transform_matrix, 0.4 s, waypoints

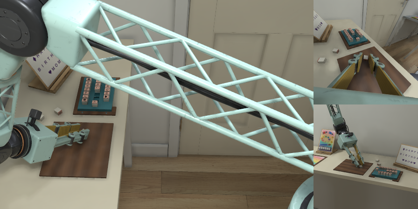R 662 -465 36, -48 -66 -57, -81 59 0, 28. Base. Camera 406 424 1035, 1 -71 -70, -100 -2 1
matrix: -0.337 -0.809 -0.482 0.662 -0.463 0.588 -0.664 -0.465 0.820 -0.001 -0.572 0.036; gripper: 0.028
base: 0.000 0.000 0.000

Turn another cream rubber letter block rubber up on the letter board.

matrix: -0.333 -0.814 -0.476 0.662 -0.473 0.580 -0.663 -0.465 0.816 0.005 -0.578 0.033; gripper: 0.009
base: -0.001 0.000 0.000
